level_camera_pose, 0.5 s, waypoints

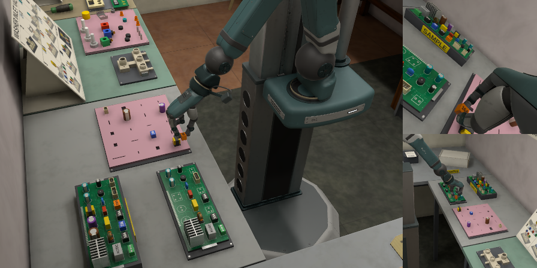R -58 817 908, 0 100 -5, -95 -1 -31, 4, tips 16 32 124, 16 57 126, 7 45 63. Base. Camera 909, 0 67 74, 100 0 0
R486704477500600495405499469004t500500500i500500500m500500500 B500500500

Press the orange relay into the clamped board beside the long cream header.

R486704477500600495405499469000t501511497i503488495 B536500500
